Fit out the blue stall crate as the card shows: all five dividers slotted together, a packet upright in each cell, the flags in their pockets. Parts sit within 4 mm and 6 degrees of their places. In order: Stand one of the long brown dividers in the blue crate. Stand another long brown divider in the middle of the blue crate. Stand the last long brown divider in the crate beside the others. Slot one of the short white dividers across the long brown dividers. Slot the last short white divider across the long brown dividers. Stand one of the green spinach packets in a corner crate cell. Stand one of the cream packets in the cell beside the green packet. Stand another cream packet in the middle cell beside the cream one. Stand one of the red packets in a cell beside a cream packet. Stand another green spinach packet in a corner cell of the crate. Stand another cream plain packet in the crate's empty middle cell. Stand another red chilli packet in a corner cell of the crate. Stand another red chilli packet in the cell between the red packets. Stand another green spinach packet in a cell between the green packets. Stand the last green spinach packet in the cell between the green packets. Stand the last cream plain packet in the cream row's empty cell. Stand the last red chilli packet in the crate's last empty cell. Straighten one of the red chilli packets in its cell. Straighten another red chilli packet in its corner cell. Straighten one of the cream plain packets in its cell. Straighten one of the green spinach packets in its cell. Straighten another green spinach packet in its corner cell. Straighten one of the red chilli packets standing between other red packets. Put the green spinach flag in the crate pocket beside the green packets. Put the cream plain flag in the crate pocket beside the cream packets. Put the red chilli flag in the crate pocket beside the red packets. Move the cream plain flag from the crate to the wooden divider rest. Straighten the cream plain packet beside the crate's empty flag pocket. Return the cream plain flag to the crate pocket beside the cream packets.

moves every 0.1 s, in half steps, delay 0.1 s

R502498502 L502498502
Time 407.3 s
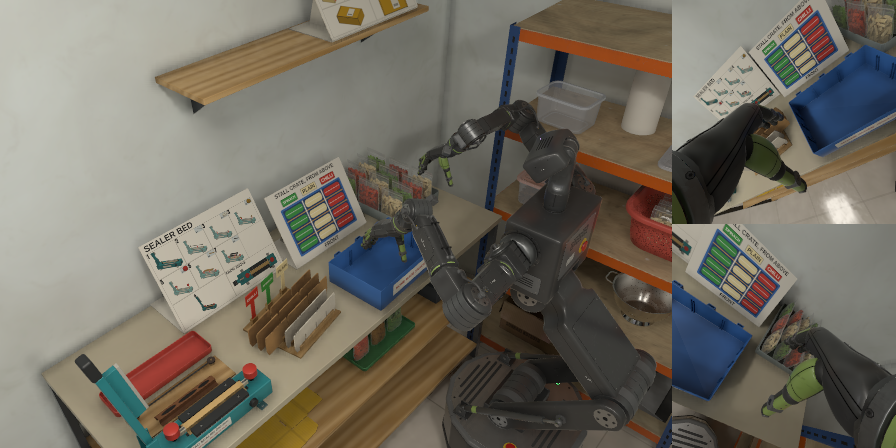C538 R564774667501600500424501565096t515488623i521606624m504606625r487607622l472604602e637739705 L520781584500600501576501435096t515512623i521394624m504394625r487393622l472396602e562755498

R502494502 L502494502
R502482502e500482498 L502480502e500484500
R502466500e498466498 L502464502e500466500
R502452502e498456498 L502452502e500456500
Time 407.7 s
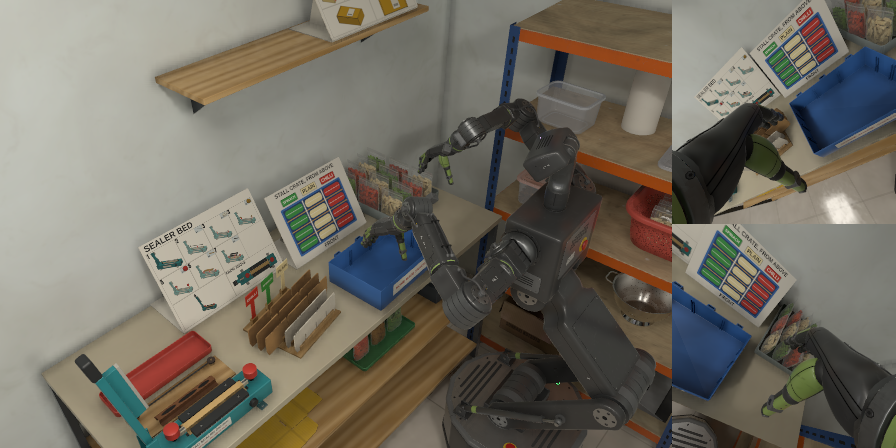C538 R564771667501600500424501565096t515488623i521606624m504606625r487607622l472604602e637738705 L520779584500600501576501435096t515512623i521394624m504394625r487393622l472396602e562754498

R502446502e500454498 L502446502e498454502
R502450502e500456498 L502450502e500458500
R502458500e500458498 L502456500e500460500
R502460500e500460498 L502458500e500462500
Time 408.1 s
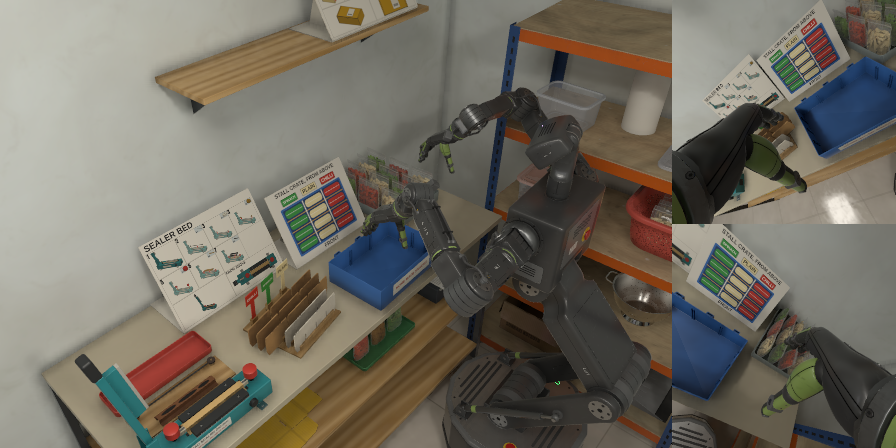C538 R564760667501600500424501565096t515488623i521606624m504606625r487607622l472604602e637728705 L520768584500600501576501435096t515512623i521394624m504394625r487393622l472396602e561744499

R502460502e498462500 L502460502e500462500
R502460502e498462500 L502460502e500462500
R504466501e498462500 L502466502e500464498
R504480501e498472502 L502478502e502472498
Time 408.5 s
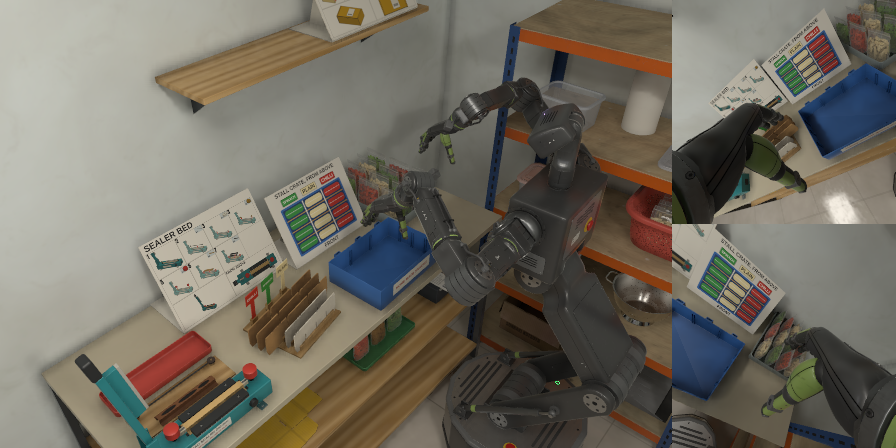C538 R564752667501600500424501565096t515488623i521606624m504606625r487607622l472604602e637719705 L520759584500600501576501435096t515512623i521394624m504394625r487393622l472396602e561735499

hold
hold
hold
hold
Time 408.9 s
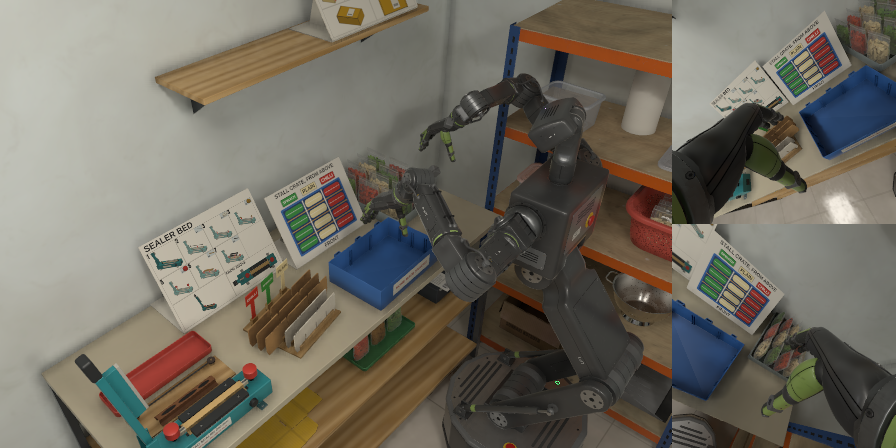C538 R564751667501600500424501565096t515488623i521606624m504606625r487607622l472604602e637716705 L520758584500600501576501435096t515512623i521394624m504394625r487393622l472396602e562732498

hold
R502498500
R503500495496500501500
R502504489490500500500
R503508483484502499500e500504502
R503512477477504499500e501504504
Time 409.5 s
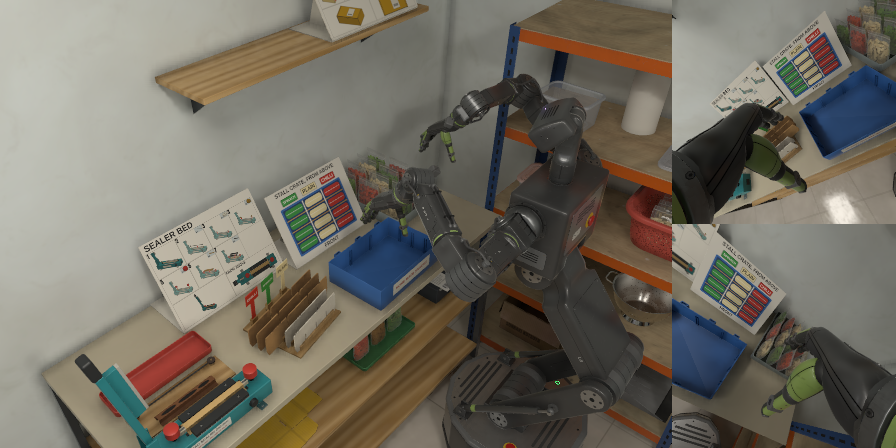C538 R564751666501600496424503565096t515488623i521606624m504606625r487607622l472604602e637717706 L520758584500600501576501435096t515512623i521394624m504394625r487393622l472396602e562732498

R504514469469504498500e501508506
R504514460463506498500e502512508
R505514454456508495500e500514508
R507508445448510495500e500516510
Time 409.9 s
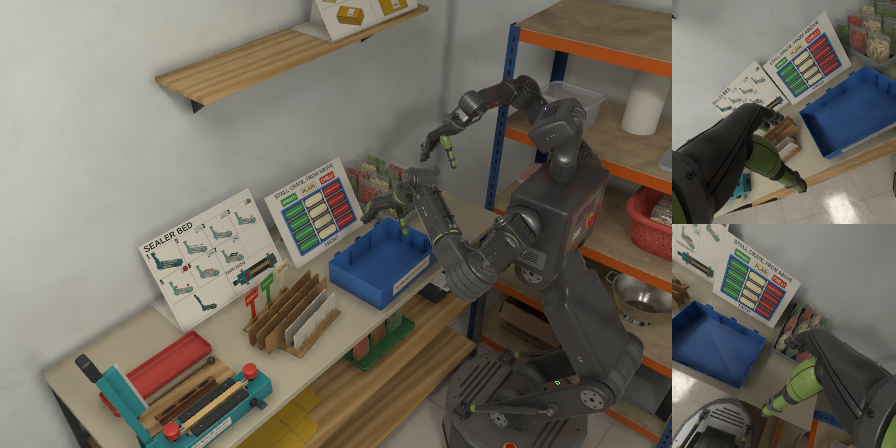C538 R564755658502597474427519565096t515488623i521606624m504606625r487607622l472604602e637718707 L520758584500600501576501435096t515512623i521394624m504394625r487393622l472396602e562732498

R508504439441514492500e502520512
R507494437434518489500e502522512
R505484436429522484500e503524514
R505470436422526480500e503524514
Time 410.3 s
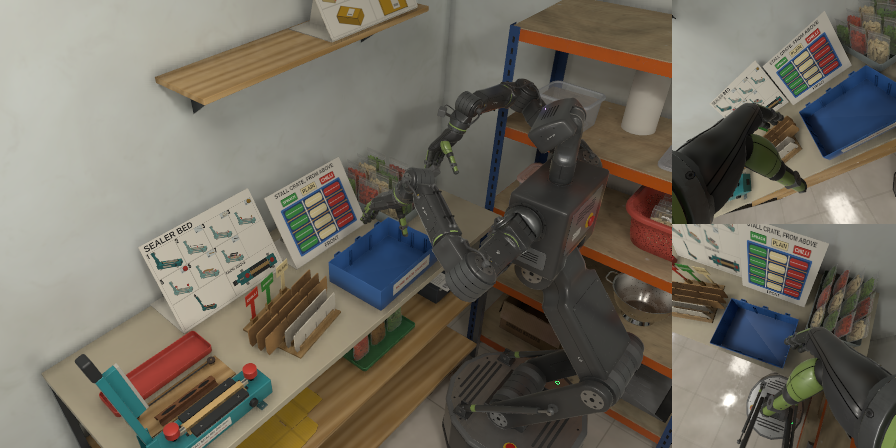C538 R565755643502576435436551557096t515488623i521606624m504606625r487607622l472604602e638722710 L520758584500600501576501435096t515512623i521394624m504394625r487393622l472396602e562732498

R500458441417530474500e505528515
R493444458414536469500e508530517
R487434476409538464500e506536517
R502498508498500500500
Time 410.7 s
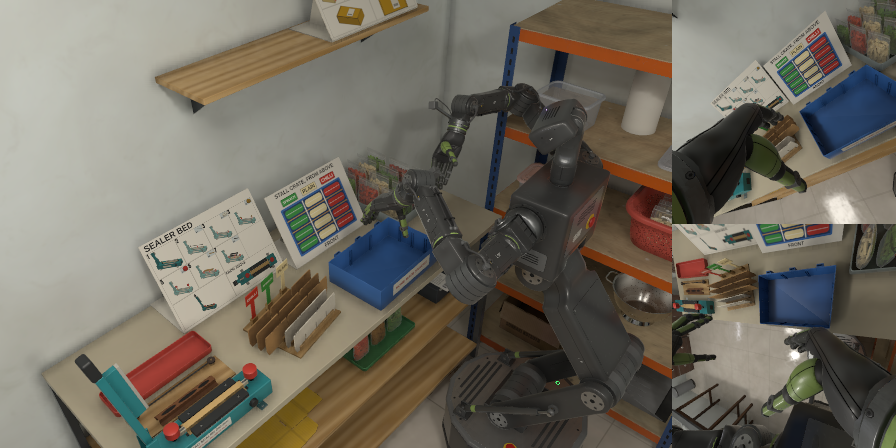C538 R565746628495534406455583532096t515488623i521606624m504606625r487607622l472604602e639727712 L520758582500600501576501435096t515512623i521394624m504394625r487393622l472396602e562732498

hold
hold
hold
hold
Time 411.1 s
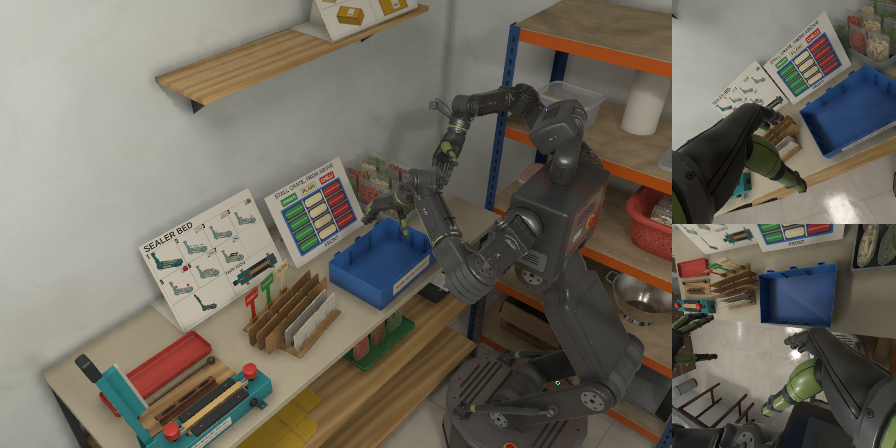C538 R565746628495533406455583532096t515488623i521606624m504606625r487607622l472604602e639727712 L520758583500600501576501435096t515512623i521394624m504394625r487393622l472396602e561731498

R500500508
Rr500499500
Ri501500500m501500500r500480501l501492504
Ri502500500m502500500r501448487l503463506
Ri502500500r502438457l507439486
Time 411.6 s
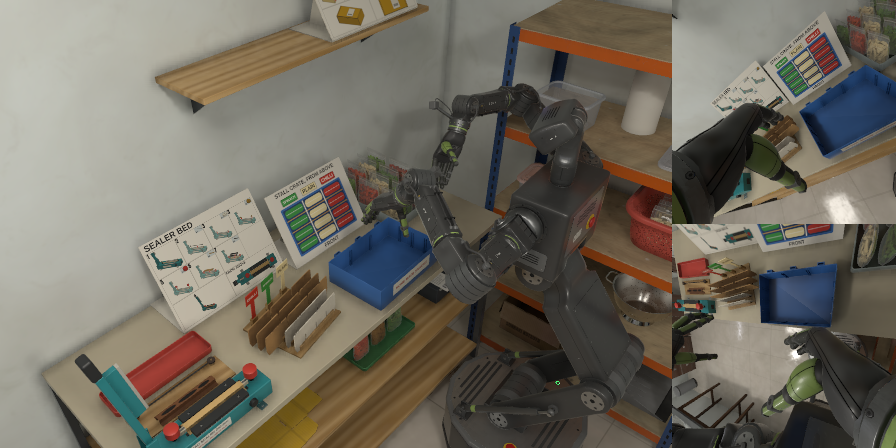C538 R565746628495533406455583532096t515488623i522606624m505606625r487593623l472599605e639727712 L520758583500600501576501435096t515512623i521394624m504394625r487393622l472396602e561731499

Rr502459447l506447460
Rl504474456
Rr501499488l500497474
Rr500500498l500500492
